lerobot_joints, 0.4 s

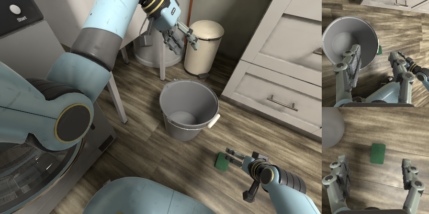R joints 4 -1 72 6 -29 -5, 421 -215 215, 51 7 -86, 2 -100 -7, 90. L joints 30 -3 100 31 -94 -7, 571 96 542, 28 -56 -78, -33 -82 47, 55. Torso joints 145. Head 21 55. Camera 158 26 801, 53 21 -82, 36 -93 0
{"right_j1.pos": 3.9, "right_j2.pos": -1.3, "right_j3.pos": 71.6, "right_j4.pos": 6.0, "right_j5.pos": -29.0, "right_j6.pos": -5.1, "right_grip.pos": 87, "left_j1.pos": 30.5, "left_j2.pos": -3.1, "left_j3.pos": 100.4, "left_j4.pos": 30.8, "left_j5.pos": -94.4, "left_j6.pos": -6.5, "left_grip.pos": 52, "t1.pos": 144.9, "pan.pos": 21.1, "tilt.pos": 55.1}

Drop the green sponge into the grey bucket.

{"right_j1.pos": 4.5, "right_j2.pos": -1.4, "right_j3.pos": 74.7, "right_j4.pos": 6.0, "right_j5.pos": -29.4, "right_j6.pos": -5.1, "right_grip.pos": 87, "left_j1.pos": 31.9, "left_j2.pos": -3.4, "left_j3.pos": 103.6, "left_j4.pos": 30.8, "left_j5.pos": -95.7, "left_j6.pos": -5.9, "left_grip.pos": 52, "t1.pos": 103.0, "pan.pos": 21.1, "tilt.pos": 55.1}
